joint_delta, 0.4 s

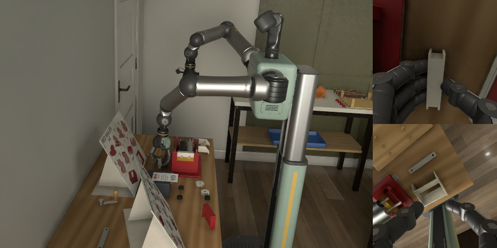R joints 137 55 -128 124 -78 23 -88, 437 -302 307, 0 1 -100, -50 -87 0, 28, tips 0 -24 145, 23 102 129, 0 22 146, -23 103 129. L joints 91 2 -127 75 -53 6 -7, 562 17 25, 6 0 -100, 99 12 6, 12, tips 0 15 144, 23 -15 147, 0 -15 147, -23 -14 147. Torso joints 811. Base. Camera 406 1798 909, 1 -94 -35, -100 -4 6

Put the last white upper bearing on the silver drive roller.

R500500500501500500500499t500500500i500500500m500501500r500500500 L527512523527472506531488t500467479i500522490m500522490r500522490
